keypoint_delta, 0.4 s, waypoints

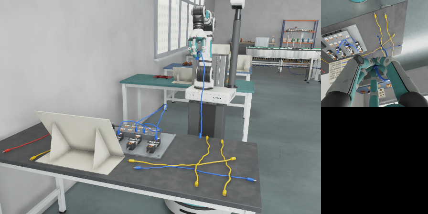R 213 159 1570, -3 96 -28, 7 -28 -96, 11, tips 0 -10 144, 11 -4 146, 10 11 145, -10 11 145, -11 -4 146. Base. Camera 1499, 0 29 96, 100 -1 0

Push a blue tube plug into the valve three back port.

R500508503503500504519498498t500519486i469511473m479475475r520475476l531511473 B500500500
